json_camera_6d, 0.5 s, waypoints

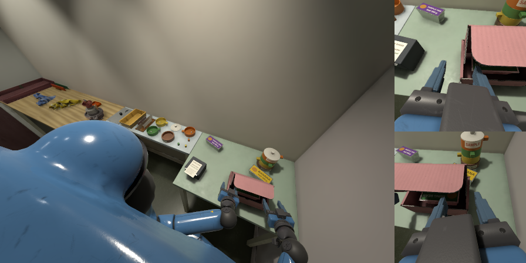R 382 369 674, 19 -24 95, 98 4 -18, 60. L 181 323 755, 25 -14 96, 90 40 -18, 60. Base. Camera 919, 0 -70 -72
{"right": {"position": [0.382, 0.369, 0.674], "rotation": [-0.006, -0.970, -0.242, 0.982, 0.040, -0.182], "gripper": 0.060}, "left": {"position": [0.181, 0.323, 0.755], "rotation": [0.352, -0.907, -0.230, 0.901, 0.395, -0.179], "gripper": 0.060}, "base": [0.000, 0.000, 0.000]}

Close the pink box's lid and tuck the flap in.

{"right": {"position": [0.356, 0.351, 0.613], "rotation": [-0.462, -0.886, 0.038, 0.885, -0.457, 0.094], "gripper": 0.060}, "left": {"position": [0.150, 0.308, 0.755], "rotation": [0.756, -0.649, 0.083, 0.648, 0.727, -0.225], "gripper": 0.060}, "base": [0.000, 0.000, 0.000]}
